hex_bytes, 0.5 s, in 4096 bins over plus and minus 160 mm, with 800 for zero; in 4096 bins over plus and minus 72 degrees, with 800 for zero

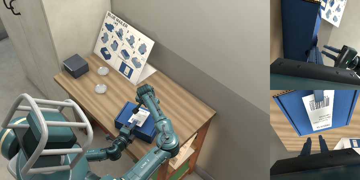R 76 1200 900, 15 94 30, -88 -1 48, 26. L -3 1250 828, 46 15 87, 6 -99 14, 0. Base. Camera 1340, 0 76 65, 100 0 0

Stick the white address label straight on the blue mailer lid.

88B994A278047E7800C368017EA80580F800800FF5800800800
